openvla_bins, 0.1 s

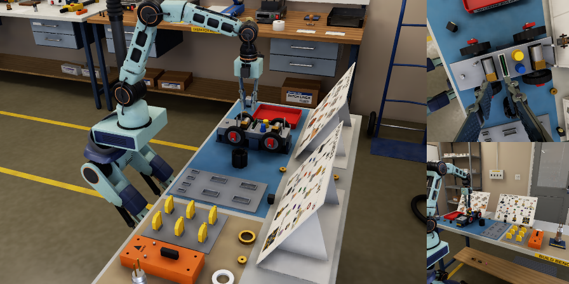R 136 -145 1531, 4 86 51, 93 15 -33, 26. Base. Camera 848, -3 -86 -51

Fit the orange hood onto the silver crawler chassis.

127 128 128 128 128 128 47 128 128 128
